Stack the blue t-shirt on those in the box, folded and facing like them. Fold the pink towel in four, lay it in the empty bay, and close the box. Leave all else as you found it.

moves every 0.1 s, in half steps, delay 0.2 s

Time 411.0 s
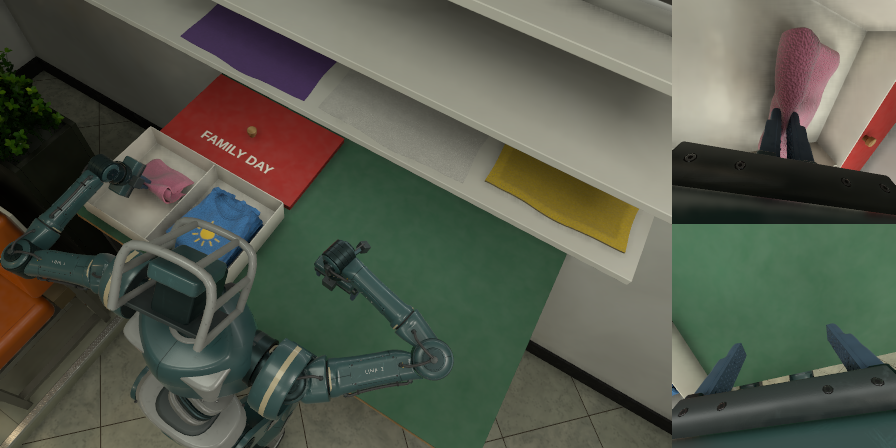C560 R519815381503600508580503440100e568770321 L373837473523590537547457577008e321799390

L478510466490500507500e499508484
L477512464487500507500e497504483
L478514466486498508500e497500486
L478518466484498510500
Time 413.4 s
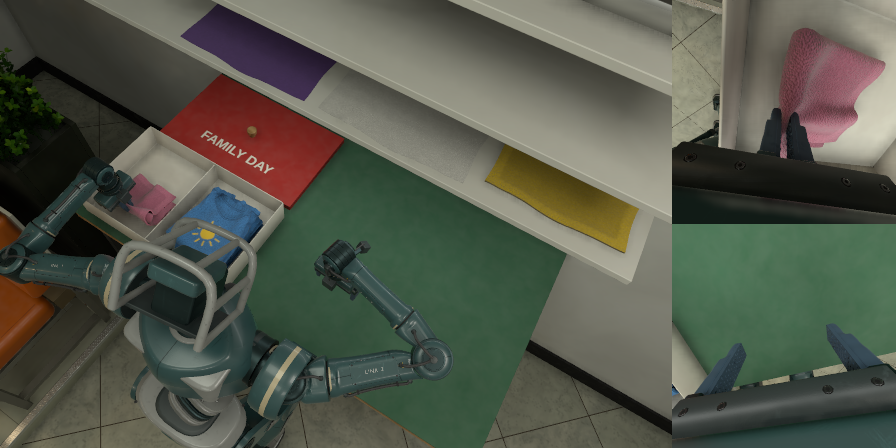C560 R519815381503600508580503440100e568770321 L361839454504600508552491585008e320796386

L503454503491500505500
L503454503491500505500e505472531
L501454504491500505500e504468527
L504454504491500505500e507470530
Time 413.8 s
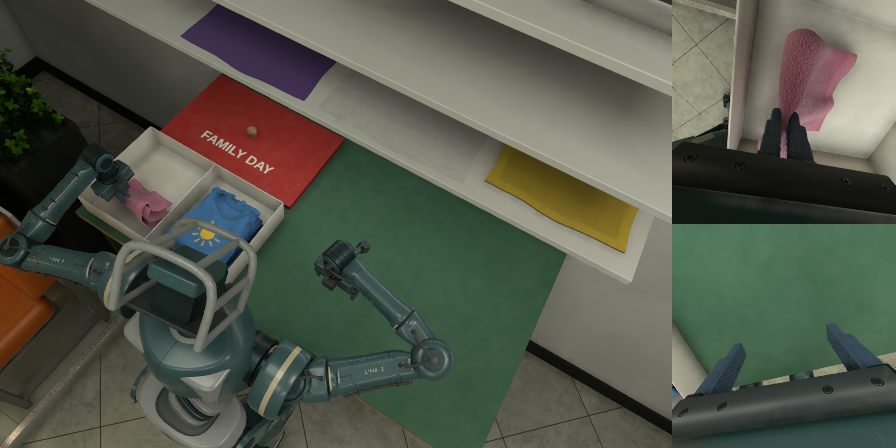C560 R519815381503600508580503440100e568770321 L361829454501600502552498585008e321793393

L504458504491500505500e507476527
L503468503491500505500e505480523
L500476503e505484517
L501484501496500501500e501490510
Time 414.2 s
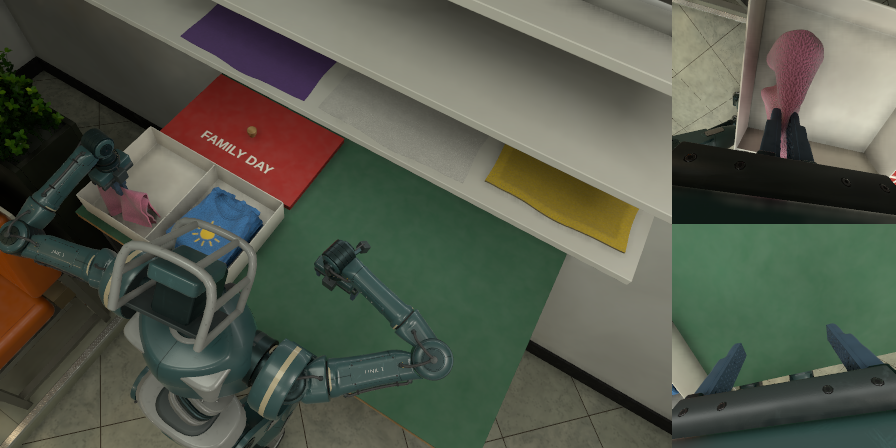C560 R519815381503600508580503440100e568770321 L362820455497600496552505585008e322787399

hold
L500498500
hold
hold
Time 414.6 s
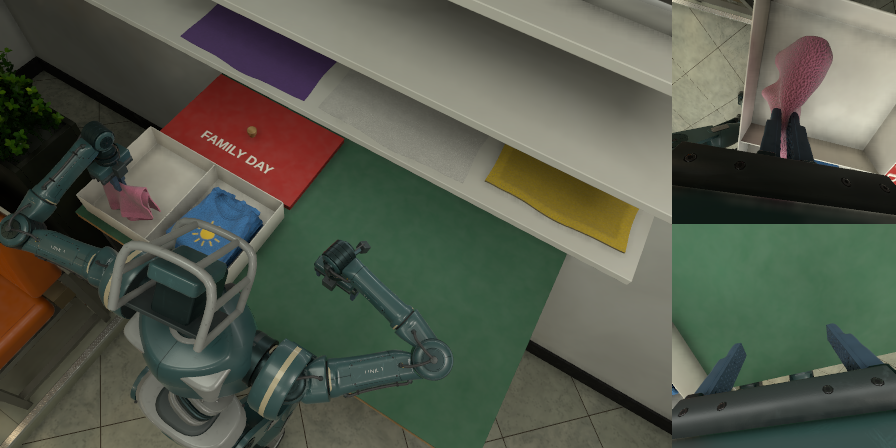C560 R519815381503600508580503440100e568771321 L362816456496600494552508585008e323785401

hold
hold
hold
hold
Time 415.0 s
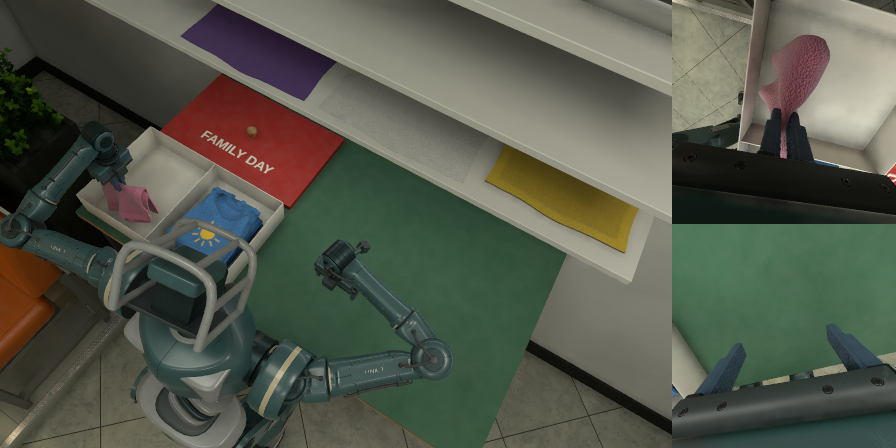C560 R519815381503600508580503440100e568771321 L362816456496600494552508585008e323785401

hold
hold
hold
hold
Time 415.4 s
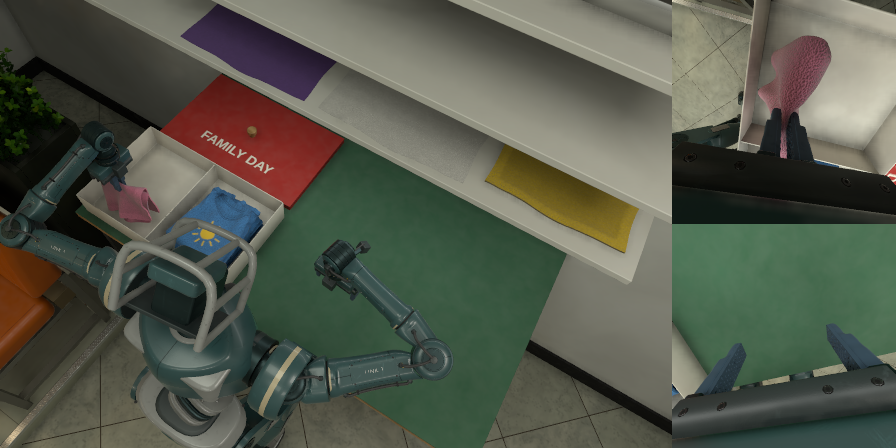C560 R519815381503600508580503440100e568771321 L362816456496600494552508585008e323785401

hold
hold
hold
hold
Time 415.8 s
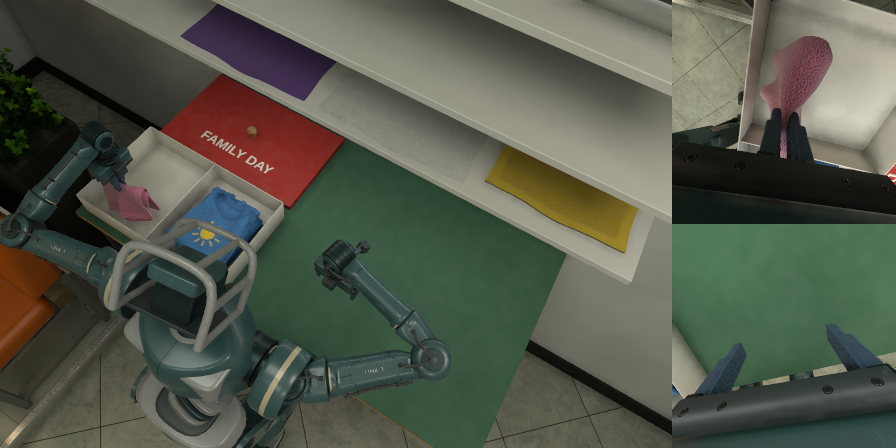C560 R519815381503600508580503440100e568771321 L362816456496600494552508585008e323785401

hold
hold
hold
hold
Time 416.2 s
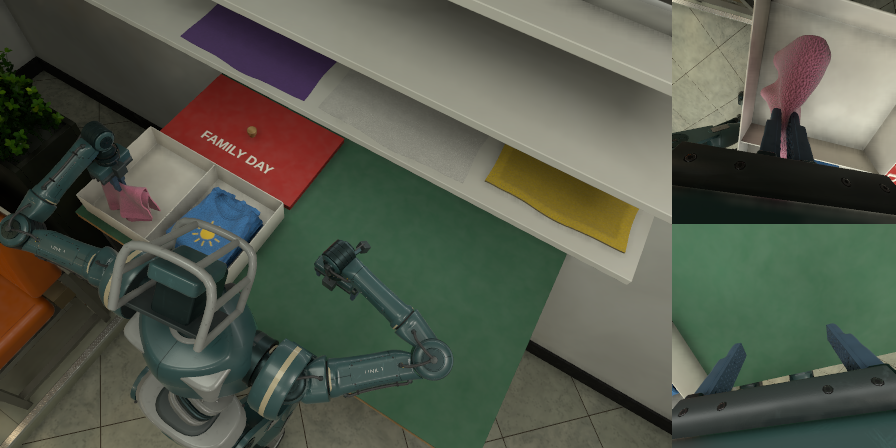C560 R519815381503600508580503440100e568771321 L362816456496600494552508585008e323785401

hold
hold
hold
hold
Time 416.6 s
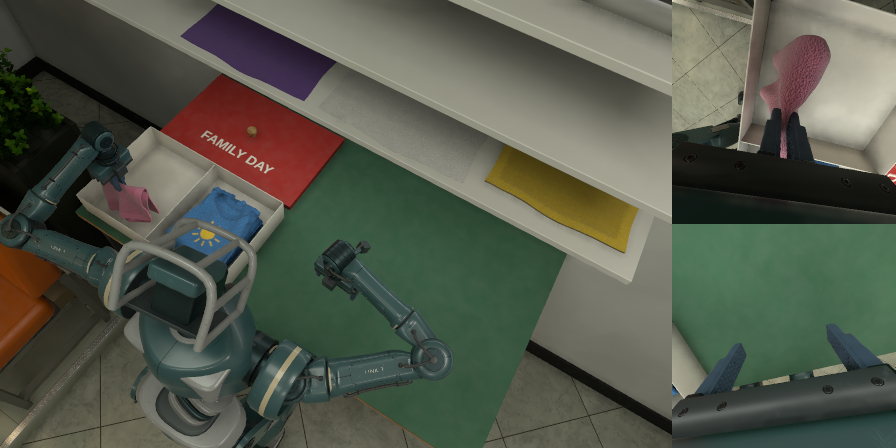C560 R519815381503600508580503440100e568771321 L362816456496600494552508585008e323785401

hold
hold
hold
hold
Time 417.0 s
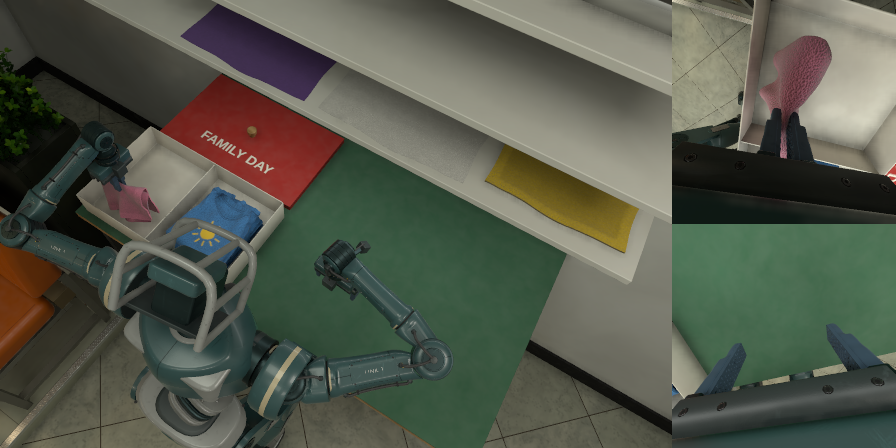C560 R519815381503600508580503440100e568771321 L362816456496600494552508585008e323785401

hold
hold
L503506506497500503500
L507514513494500506500
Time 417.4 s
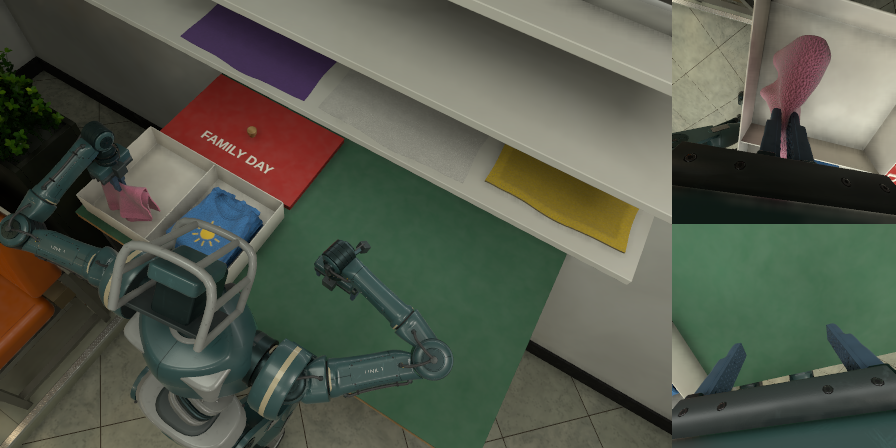C560 R519815381503600508580503440100e568771321 L362816456496600494552508585008e323785401

L511520520491500505500
L516520526489500505500
L521518530490500507500
L522516534490500507500
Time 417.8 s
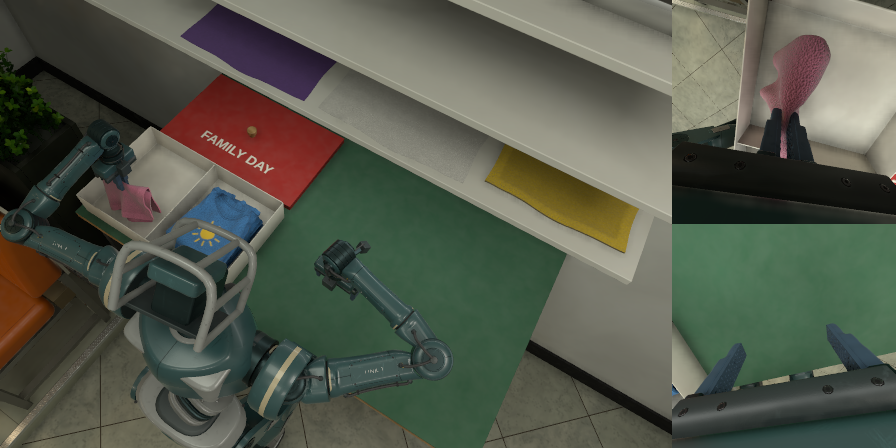C560 R519815381503600508580503440100e568771321 L363818458494599490552512585008e325784405

L521514533491500505500
L521512533491500505500
L521516533491500505500
L519520531491500505500
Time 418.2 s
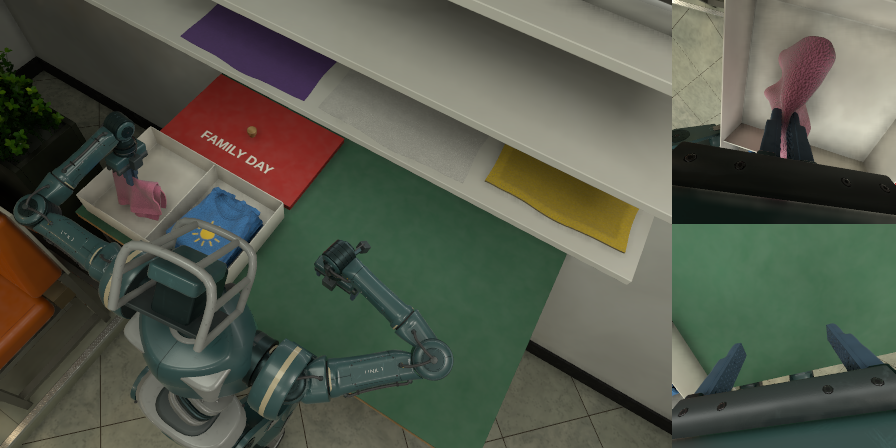C560 R519815381503600508580503440100e568771321 L368822465490598483551520584008e330783415

L518524530494500506500
L518526527496500504500
L516530526494500503500
L515532524494500503500
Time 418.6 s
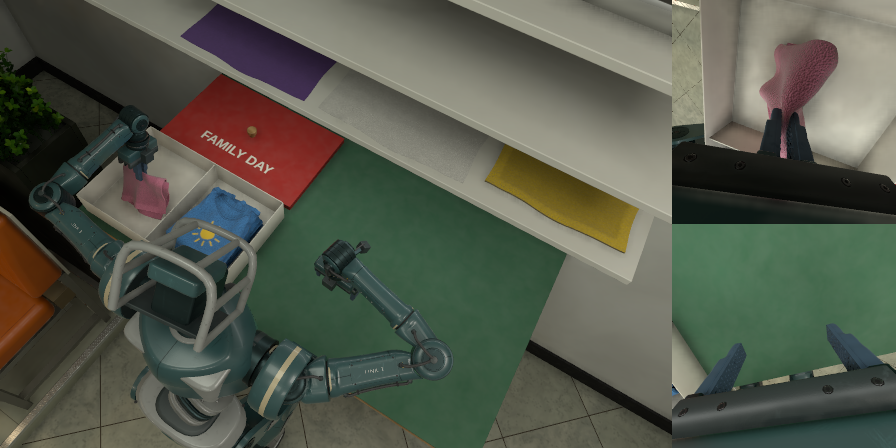C560 R519815381503600508580503440100e568771321 L372826472486596477550527582008e337783424

L514534523
L512534521
L512538521
L511538520
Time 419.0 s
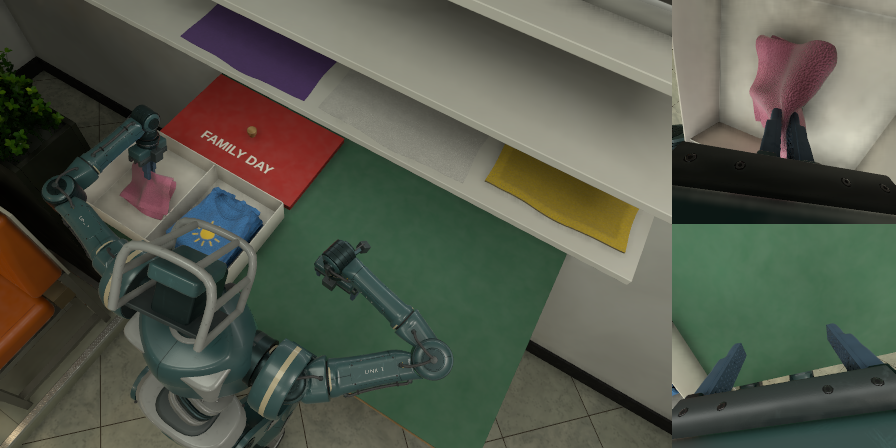C560 R519815381503600508580503440100e568771321 L375833477484595474550530581008e342784429

L512540519501500499500
L510540516504500499500
L510536513506500497500
L507530510506500497500
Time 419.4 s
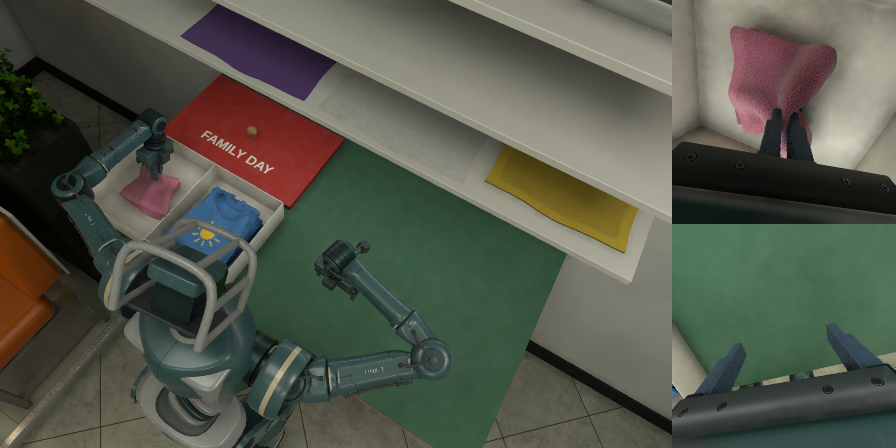C560 R519815381503600508580503440100e568771321 L378841482485596475550529582008e346786432

L504522507
L503516506501500499500
hold
hold
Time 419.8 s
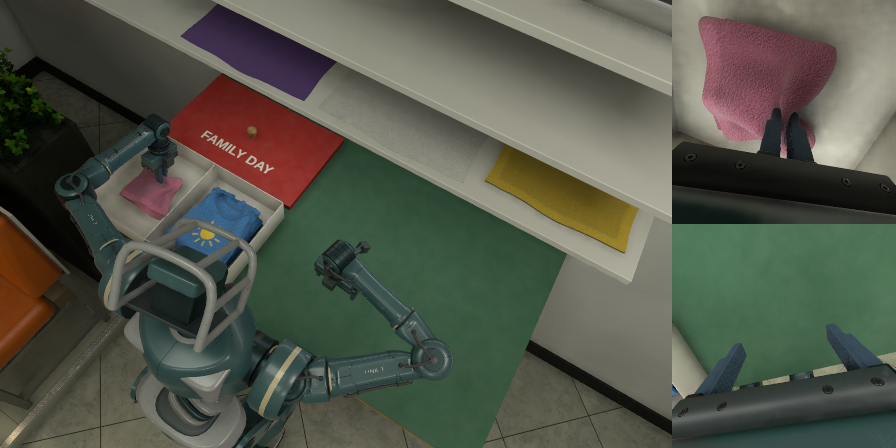C560 R519815381503600508580503440100e568771321 L379848484486597478550526582008e347788433

L500502500
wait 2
L500502500500500500505
hold
L500502500500500500510
L501502501500500500504e499492499
L501500501500500500503
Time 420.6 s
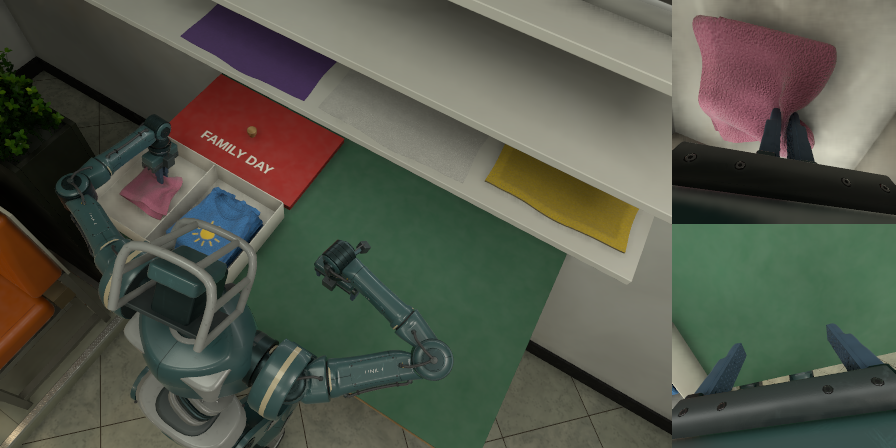C560 R519815381503600508580503440100e568771321 L379848484487597478550525583009e347788433

L501498504501500499500
L503498506503500497512
L505496509506500497500
L510494513509500495500
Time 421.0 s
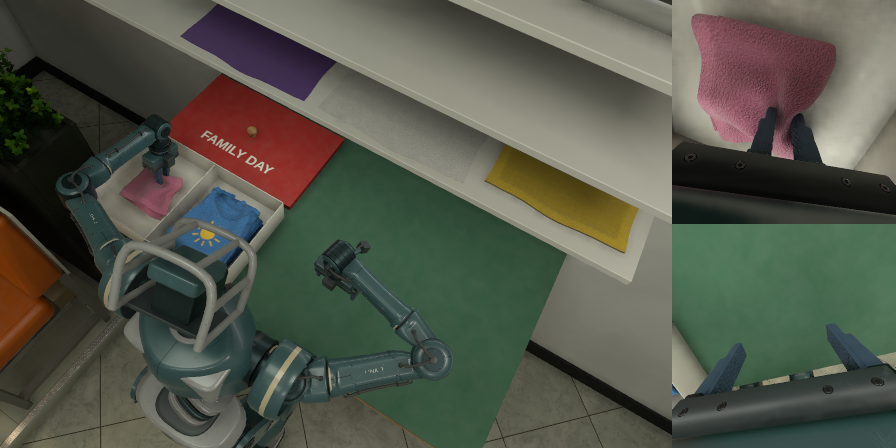C560 R519815381503600508580503440100e568770321 L380848485487597479551525583021e347787433

L515492524513500493500
L519490531514500492500
L521488533514500492500
L519482529514500492503
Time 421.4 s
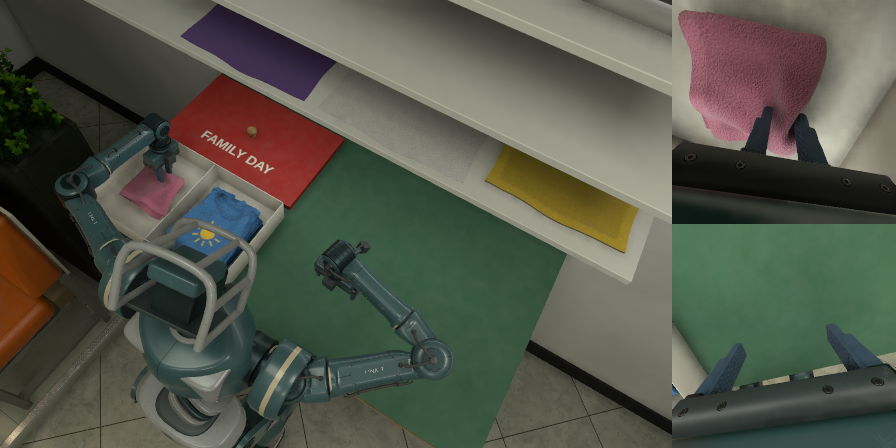C560 R519815381503600508580503440100e568771321 L382847488491598485551518584028e347787433

L514472520511500492500
L510464513510500493500
L508462509509500495500
L507460507507500496503
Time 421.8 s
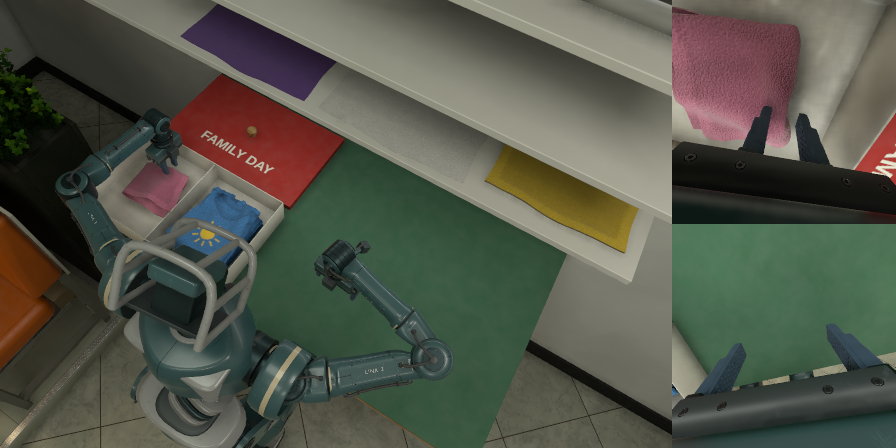C560 R519815381503600508580503440100e568771321 L385843494496600495552506585031e347786434

L504460504
L504460501503500497500
L504460501
L504460501503500500505
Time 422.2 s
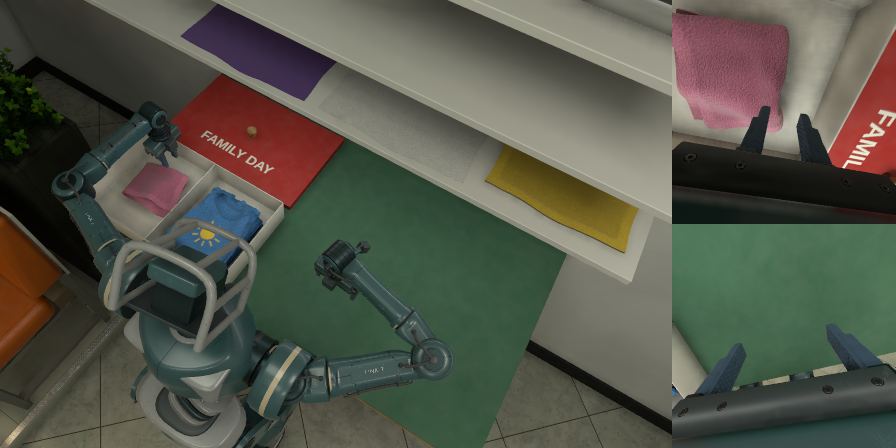C560 R519815381503600508580503440100e568771321 L387835496500600500552500585034e347784433

L506464500503500500500
L504472499501500499500
L503480500
L500486500
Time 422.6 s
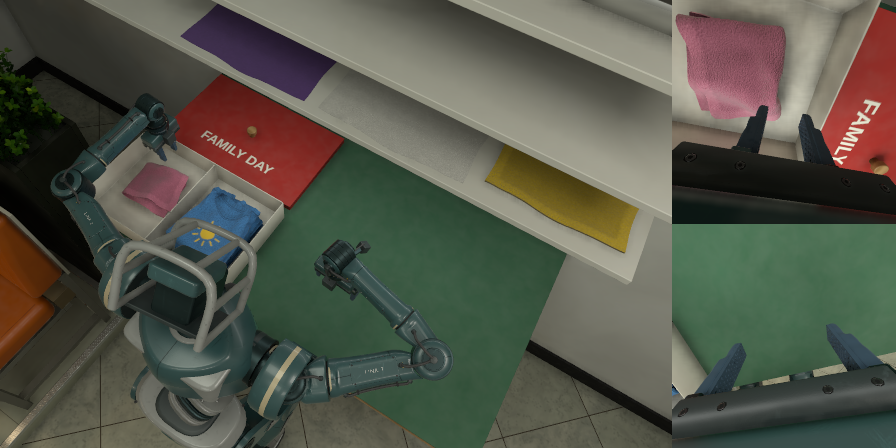C560 R519815381503600508580503440100e568770321 L388827496500600502552498585039e347783433

hold
L500498500
hold
hold
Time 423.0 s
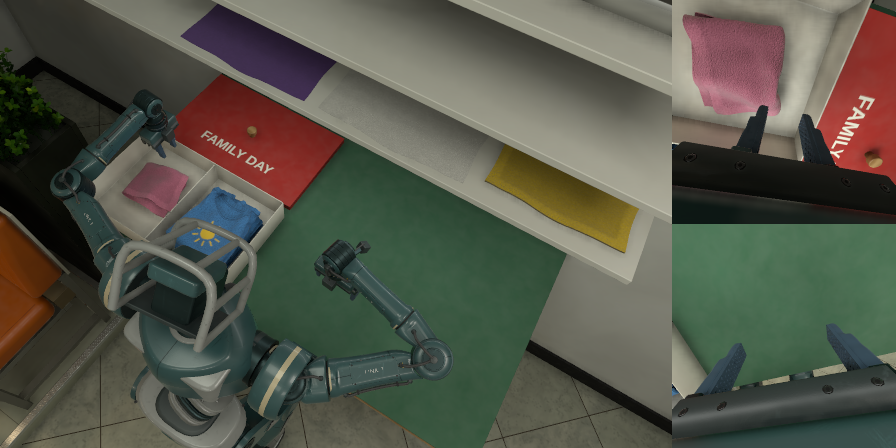C560 R519815381503600508580503440100e568770321 L388823496501600502552498585039e347782433

L497500494501492499504
L493498487501484499510
L488496479503476497500
L488496473501468496506
L485496470501464496500
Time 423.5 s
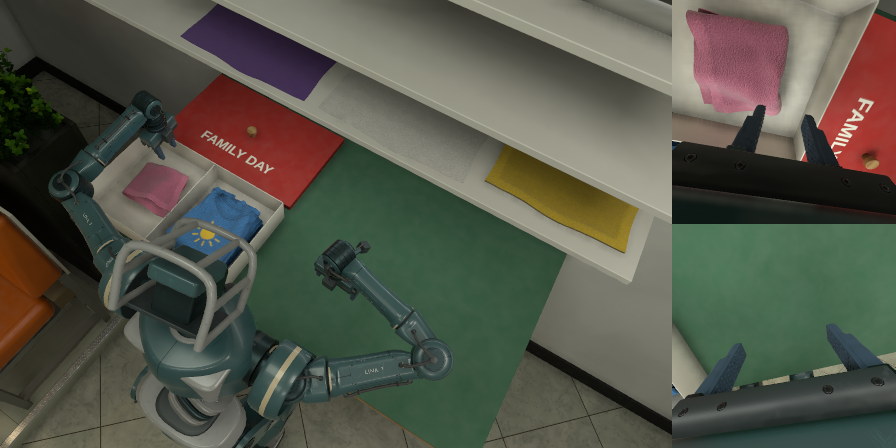C560 R519815381503600508580503440100e568771321 L387823494501600503547497588049e346782432

L484496471501466496505
L482498470501466496500
L482498470501466496506
L481498469501464496500
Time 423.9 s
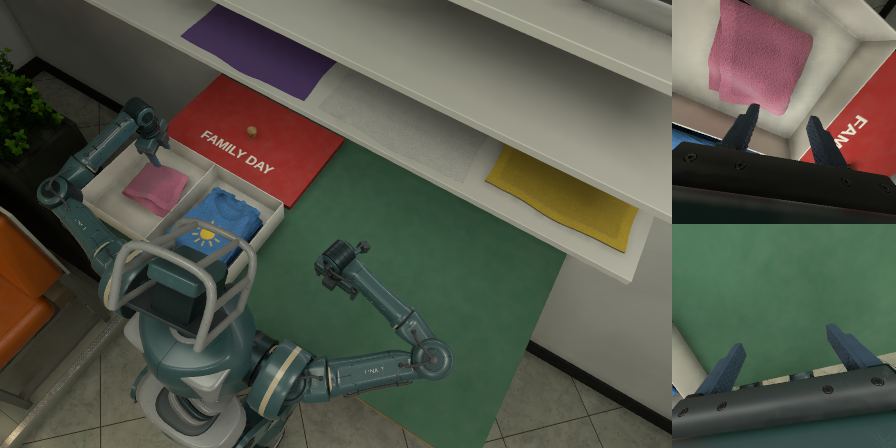C560 R519815381503600508580503440100e568771321 L384822488503600505524494597060e339783426

L481500469501464496505
L482500467500466494500
L484500469500466494505
L481500469502466493500
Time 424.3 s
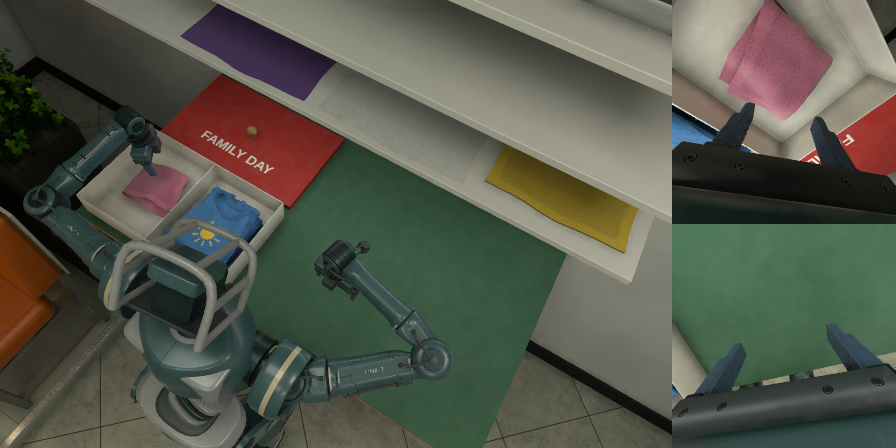C560 R519815381503600508580503440100e568771321 L380822482504600508497492600071e333783419

L481502469504468490505e471504456
L481504469506468489500e471506453
L481506469504468487504e473506451
L479506467503466489500e474504447
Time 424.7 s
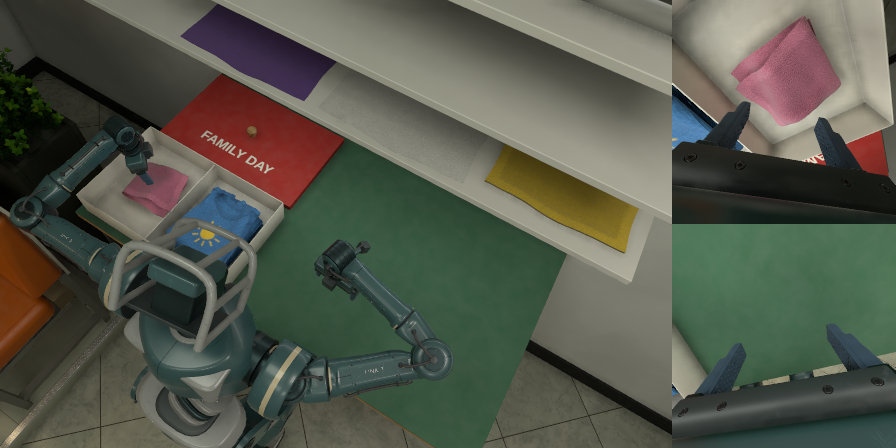C560 R519815381502600508580503440100e568771321 L376822475507599511472491596081e328783410

L479508467503468489505e477504444
L479512467506468489500e478506440
Re500500500 L478514466506468489504e481508437
L477514464503466489500e483510433
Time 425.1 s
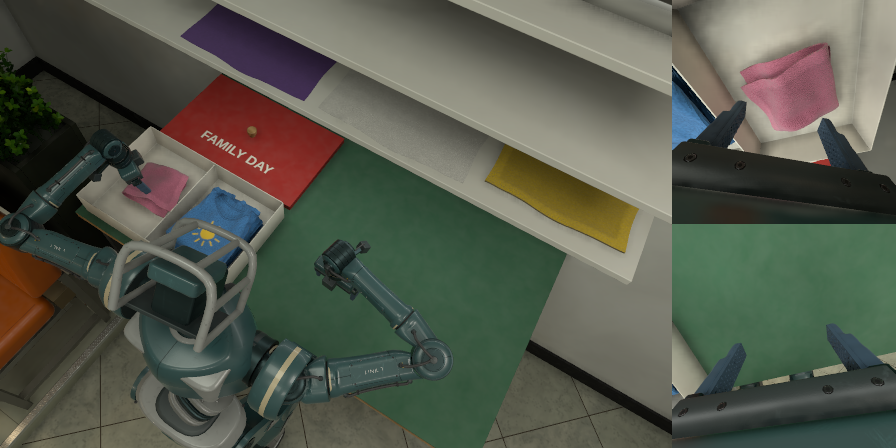C560 R519815381503600508580503440100e568771321 L372823468512598517449492585090e322784399

L475516463503468489503
L473524457504468487500
L471530456504470487500
L475536460503476489500
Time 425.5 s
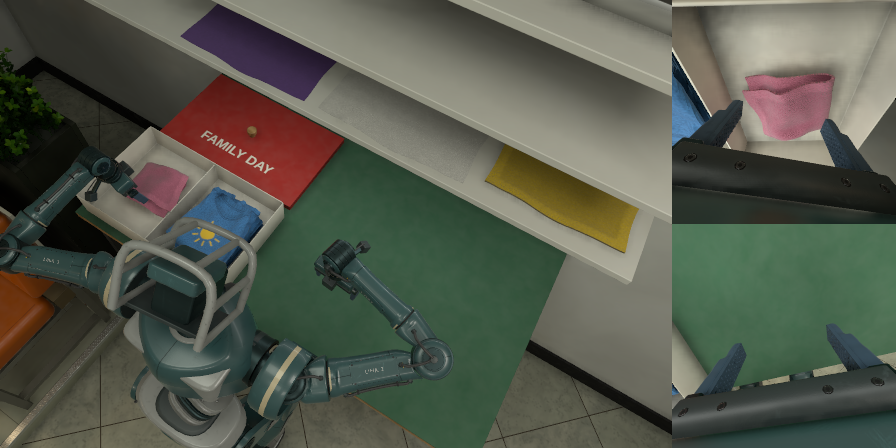C560 R519814381503600508580503440100e568770321 L367827460515596524429494570097e319786385

L481534469503482492503
L485528476503488494500
L489518483501492496500
L495510491e502512484
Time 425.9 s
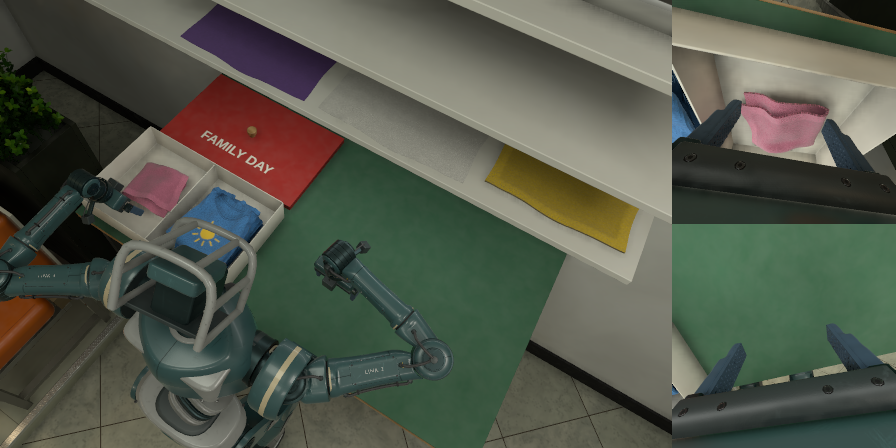C560 R519815381503600508580503440100e568770321 L362834452518594530417498555100e318787369

Le500512494
hold
hold
hold
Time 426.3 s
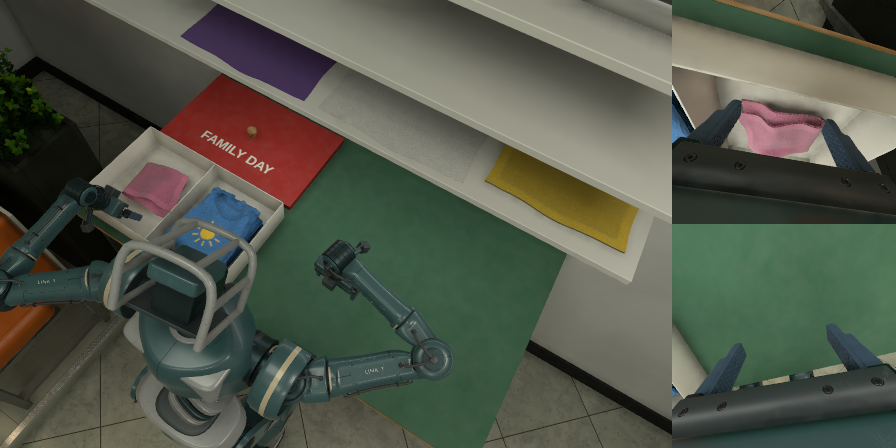C560 R519815381503600508580503440100e568770321 L361836449519593532415500552100e318789364

hold
L507500507500500500495
L512500516497500500487
L518502524
L522502529497500503491
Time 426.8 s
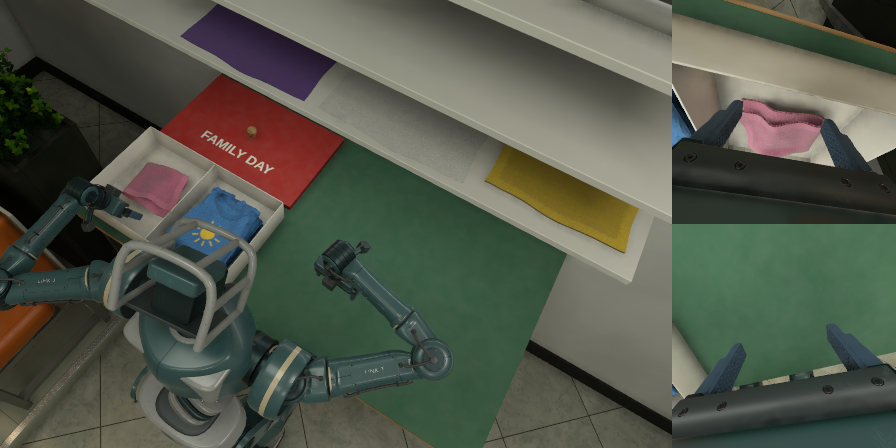C560 R519815381503600508580503440100e568770321 L362836450519593531415500552093e318789365

L526502530497500503500
L526504530497500503492
L525504532496500501500
L525506532496500501493
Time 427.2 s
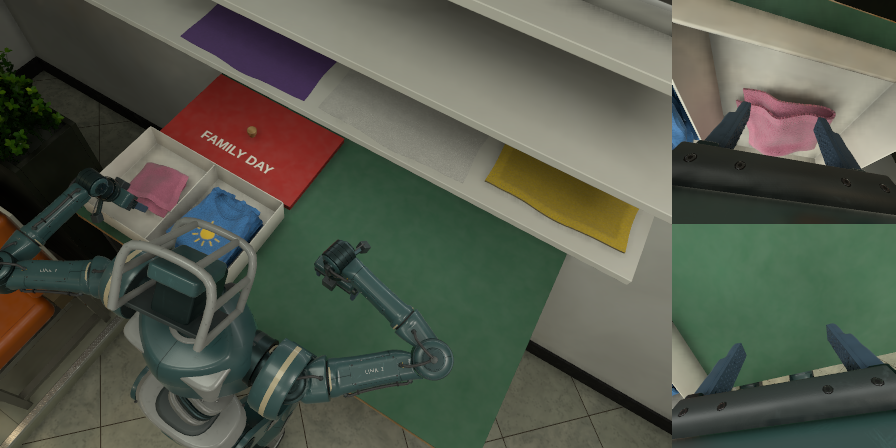C560 R519815381503600508580503440100e568770321 L367837456517594529415500552075e318787375

L525510532
L523514530499500501495
L521520527497500503500
L519524523
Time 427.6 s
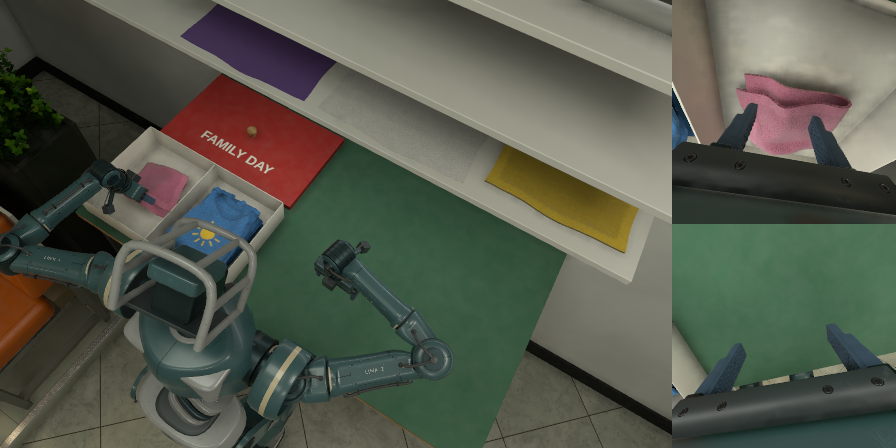C560 R519815381503600508580503440100e568770321 L372839463516595526415500552060e319786387

L515530519499500501500e508504528
L510534513
L505534509
L501530504500500500500
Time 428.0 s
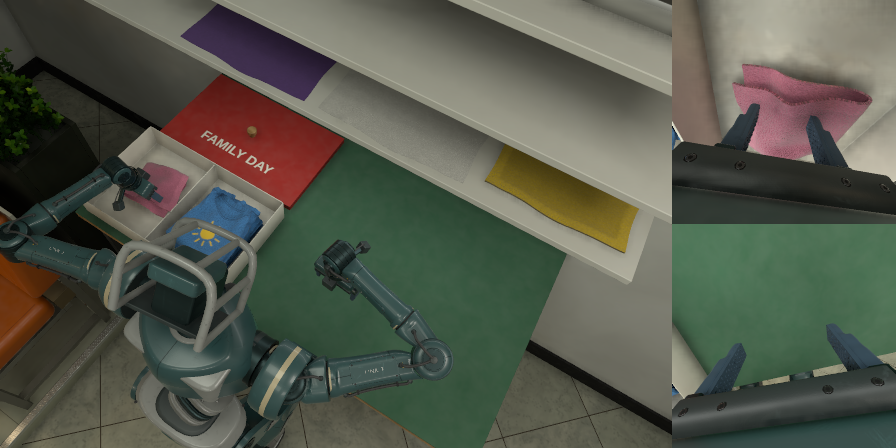C560 R519815381503600508580503440100e568771321 L375845468515596525415500552059e321785395

L500522500
L500516500
L501510499500500500497
L500506497497500500509
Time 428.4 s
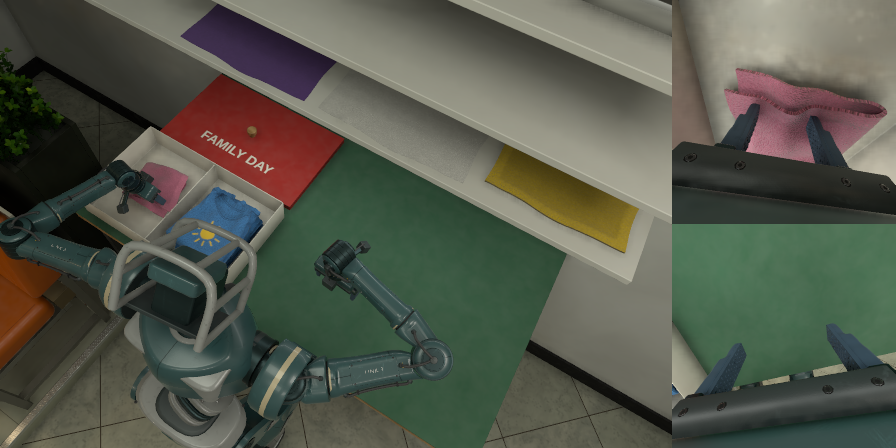C560 R519815381503600508580503440100e568771321 L376850469515596525415499552059e322785397

hold
L500506500499500499500
hold
hold
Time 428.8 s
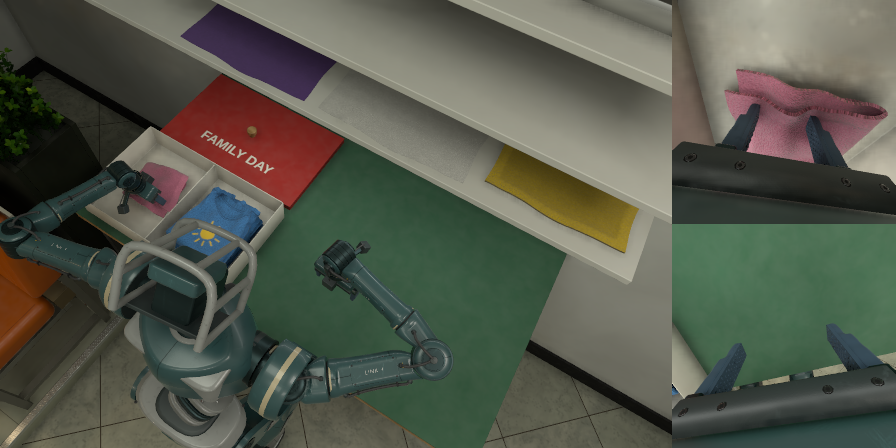C560 R519815381503600508580503440100e568771321 L376850469514596525415499552058e322785398

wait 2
L499508499497500500490
L497508500497500500490
L496506501499500499490
L493506501
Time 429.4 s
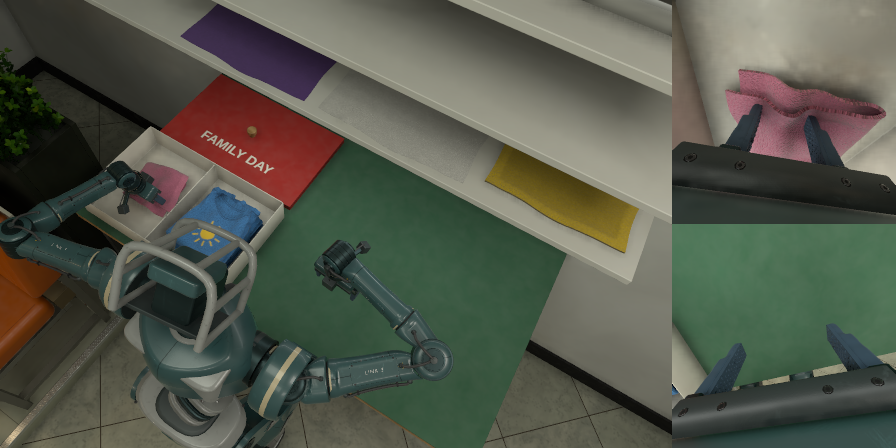C560 R519815381503600508580503440100e568771321 L376850469514596525415499552049e322785398

L491506503499500499490
L490506504
L491506503497500500490
L491506503
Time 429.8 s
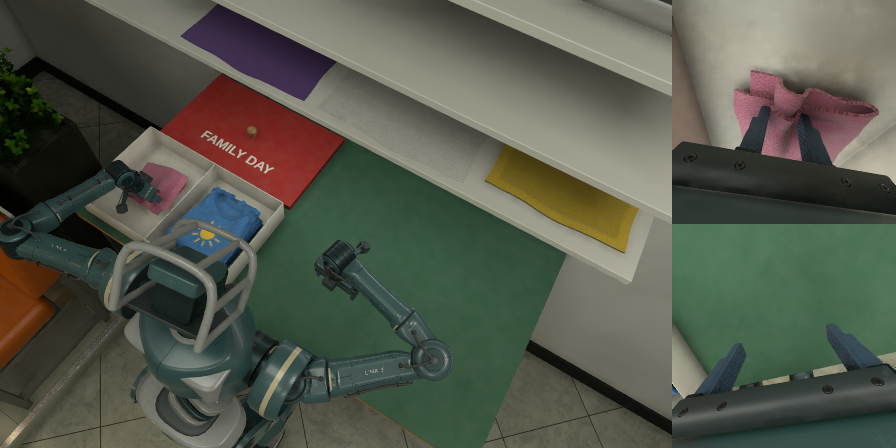C560 R519815381503600508580503440100e568771321 L375850470515596526415499552034e322785397

L493506504497500500490
L490506504
L490506504500500500490
L489506505500500500490
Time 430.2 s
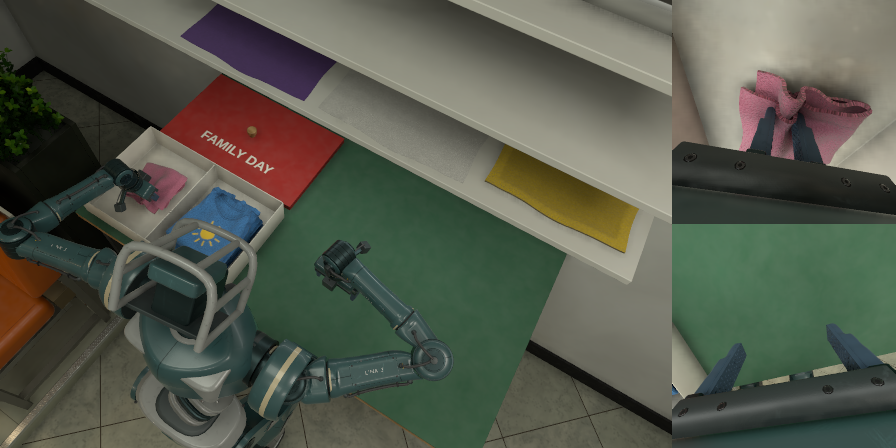C560 R519815381502600508580503440100e568771321 L373850470515596525415500552021e322785397

L489508505500500500491
L489508505499498501491
L490506504499498501491
L493506504
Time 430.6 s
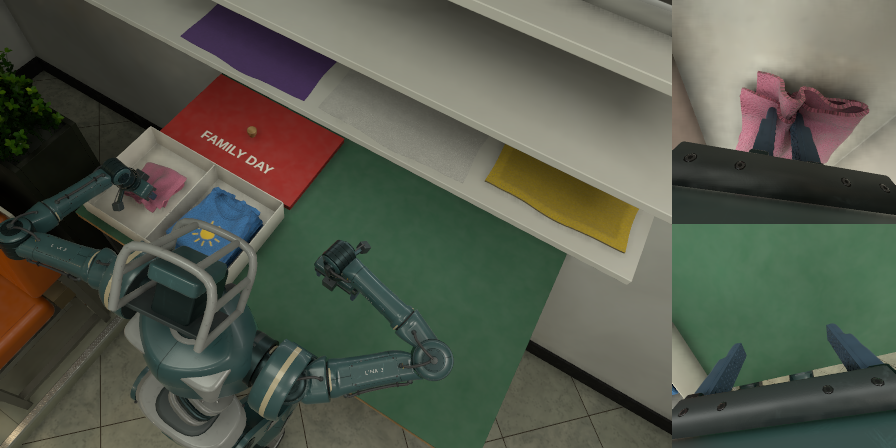C560 R519815381502600508580503440100e568771321 L372850471515596525415500552018e322785397

hold
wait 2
L497502503500500500500
L497496503501500499500
L496488504504500499500
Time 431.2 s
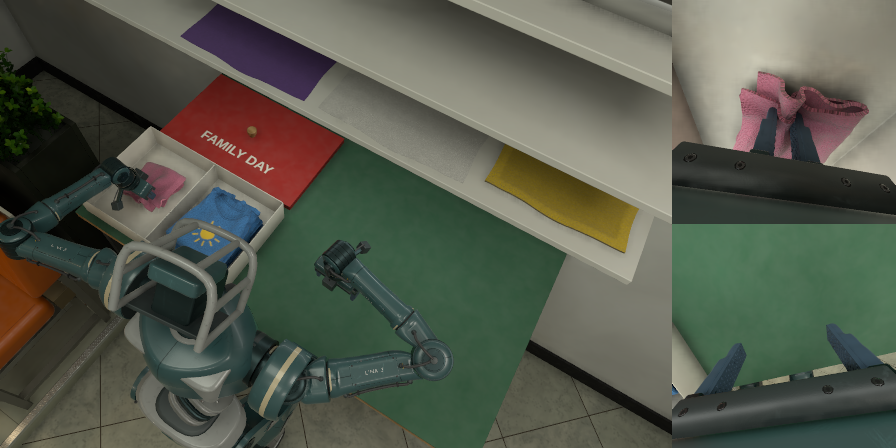C560 R519815381502600508580503440100e568771321 L371850472515596525415500552017e322785397

L499480504506500497500
L499476504506500497500
L500476503506500497500e497506489
L501478504507500496500e495508483
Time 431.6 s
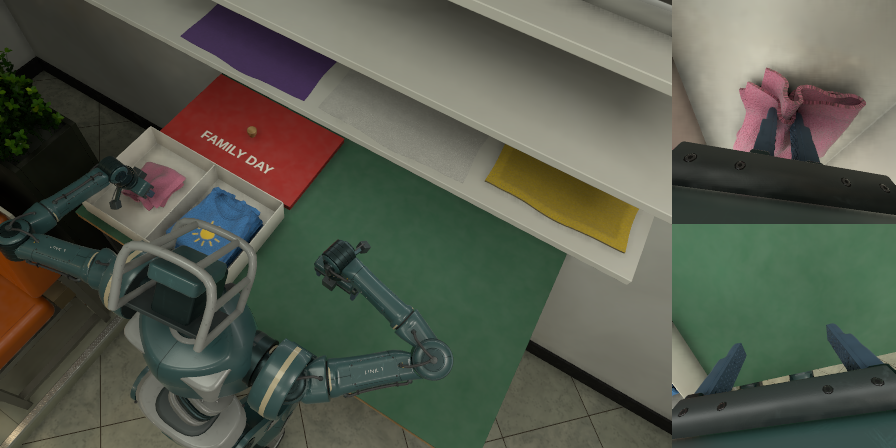C560 R519815381503600508580503440100e568771321 L371848472516595527415500552017e321785396

L501480504510500493500e495508480
L501480507510500493500
L500482506510500493500
L503484506509500495500
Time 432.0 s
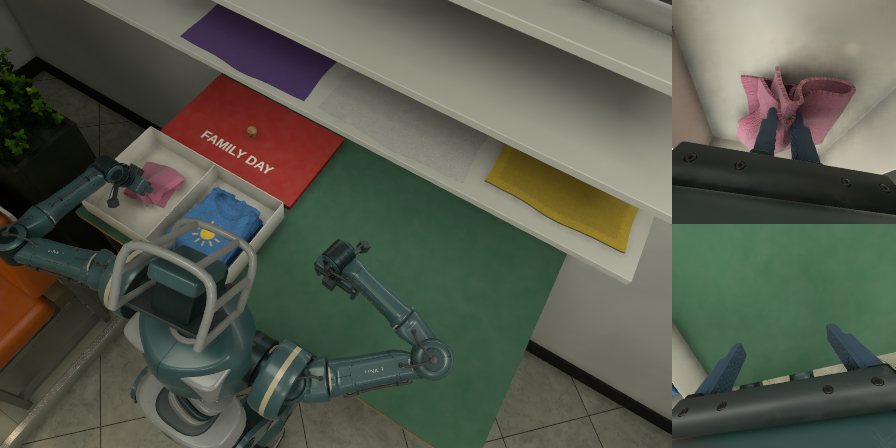C560 R519814381503600508580503440100e568770321 L371843473519593532415500552017e320786392

L501488504509500495500
L501492504
L501494501503500497500
hold
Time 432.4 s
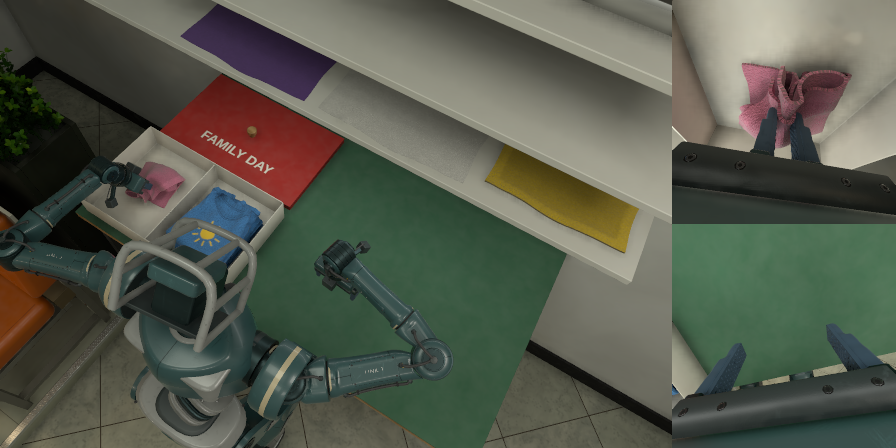C560 R519815381503600508580503440100e568771321 L371840474523590538415500552017e320787389

hold
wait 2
L500496500500500500504
L500492500500500500510
L500490500
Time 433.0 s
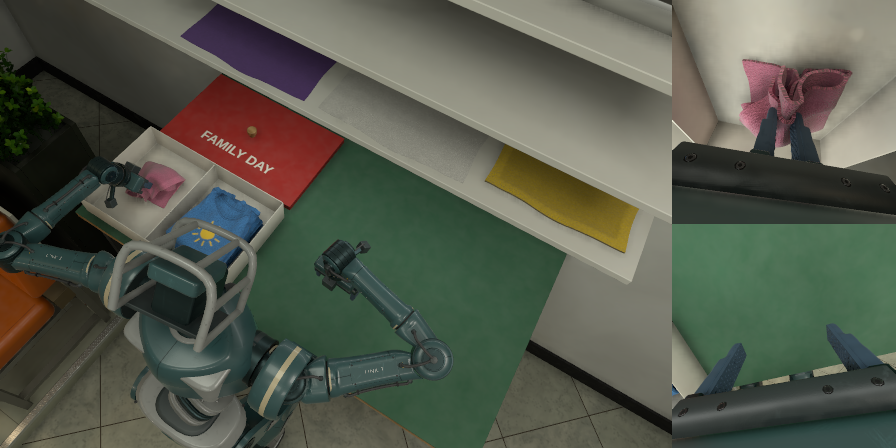C560 R519815381503600508580503440100e568771321 L371839475524589539415500552017e320787389

L500492500500500500497
L500494500
hold
hold
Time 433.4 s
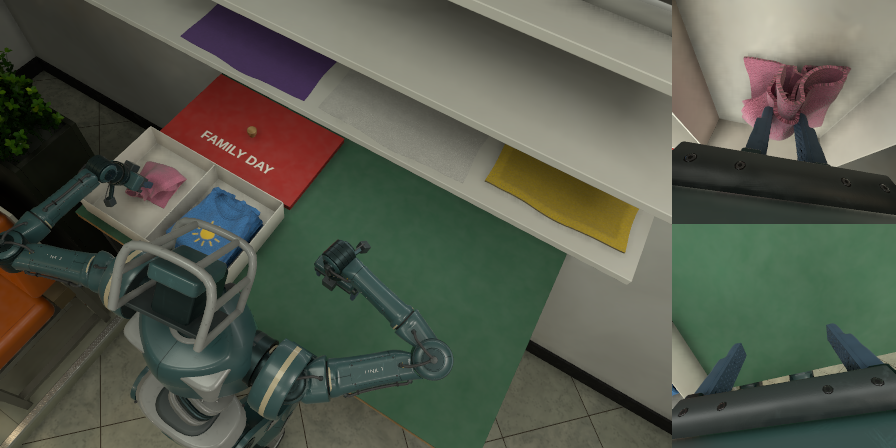C560 R519815381503600508580503440100e568771321 L371837475524589539415500552027e320787389

L500500500500500500504
hold
hold
hold
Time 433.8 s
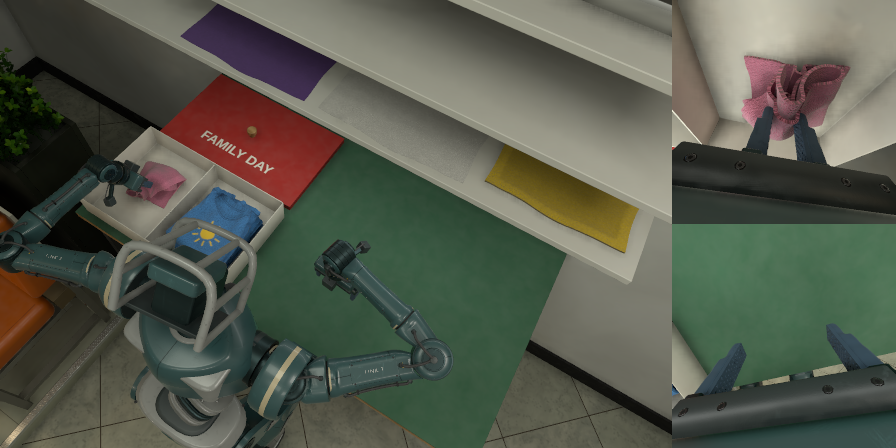C560 R519815381503600508580503440100e568771321 L371837475524589539415500552030e320787389

hold
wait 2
L500500500500500500506
hold
hold
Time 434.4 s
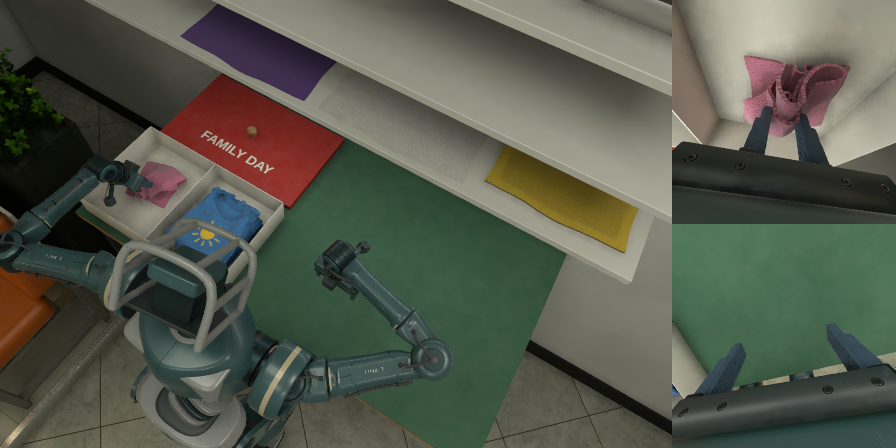C560 R519815381503600508580503440100e568771321 L371837475524589539415500552030e320787389

hold
L500500500500500500506
hold
hold
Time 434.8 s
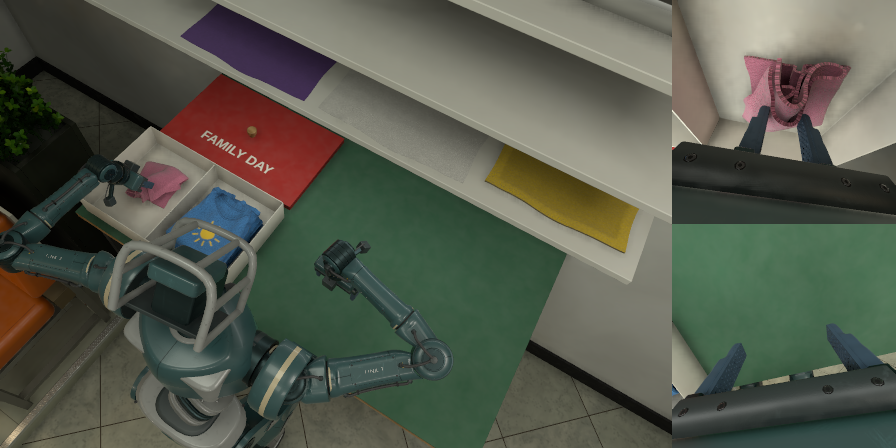C560 R519815381503600508580503440100e568771321 L371837475524589539415500552040e320787389

hold
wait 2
L497486500499504504500
L496474501497510508504
L496466501496518513500
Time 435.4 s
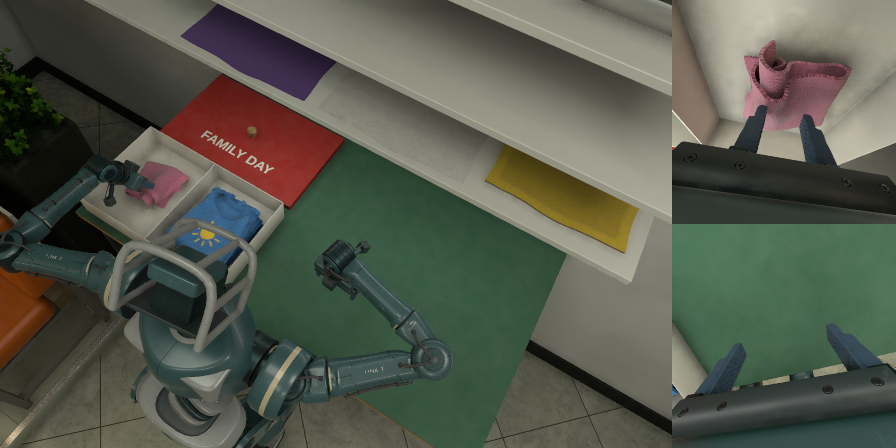C560 R519815381503600508580503440100e568771321 L371837475524589539415500552042e320787389

L494466500493524515504
L493476501494528517500
L493492501497530514500
L492500500498532513500
